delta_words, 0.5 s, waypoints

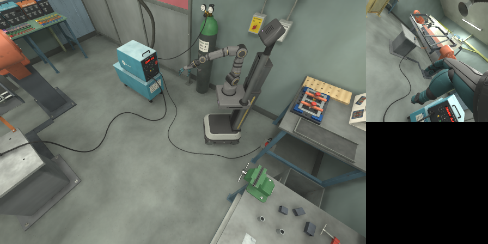R -7 920 1154, -34 94 0, -93 -34 -13, 70, tips 12 -2 104, 18 80 106, 4 81 106. Base. Camera 1325, -1 83 56, 100 2 0

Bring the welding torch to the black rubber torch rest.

R right 0 open 1t500500500m500500500 B537535491
